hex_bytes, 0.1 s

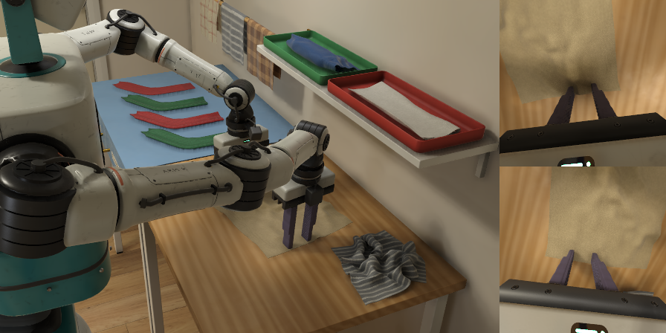R 108 759 1005, -5 100 7, 84 0 54, 40. L -12 760 1187, 4 100 -6, -84 0 -54, 40. Base. Camera 1554, 0 50 87, 100 0 0

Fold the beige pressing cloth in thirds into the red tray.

8067F7816800800800AF27FA8098068127E9800AF5800800800
